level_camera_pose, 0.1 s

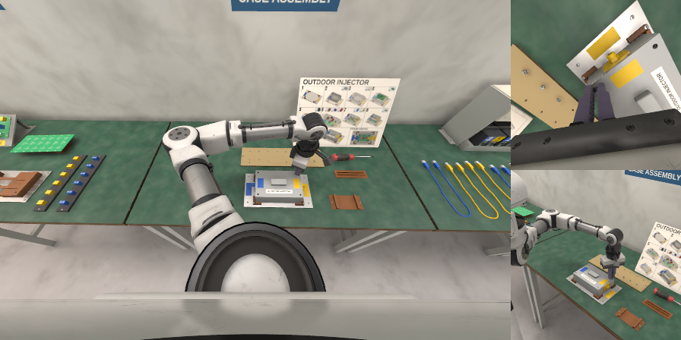R 171 558 386, 1 100 -1, -47 0 -88, 7. Base. Head 0 55. Camera 631, 0 82 57, 100 0 0
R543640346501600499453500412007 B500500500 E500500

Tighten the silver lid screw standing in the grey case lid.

R543640346501600499416500446005
